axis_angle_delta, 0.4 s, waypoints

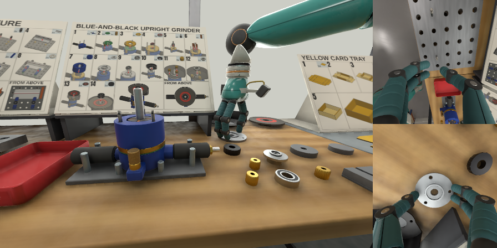R 547 -185 21, 0 0 -100, -55 83 0, 63, tips 0 -40 145, 12 40 147, -12 40 147. L 372 452 195, 0 0 -100, 98 -17 0, 19, tips 0 19 145, 12 -18 146, -12 -18 147. Base. Head -6 16. Camera 190 -10 148, 96 -10 -27, -11 -99 0

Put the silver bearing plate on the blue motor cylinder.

right position: 0.0 -0.1 0.4; rotation: -0.09 0.99 -0.05 0.1; gripper: 4.5; thumb: 0.0 3.2 -0.8; index: 0.0 -2.5 -0.5; middle: 0.0 -2.5 -0.5
left position: 0.0 0.0 0.0; gripper: 1.9; thumb: 0.0 0.1 0.0; index: 0.0 -0.1 0.0; middle: 0.0 0.0 0.0
base: 0.0 0.0 0.0
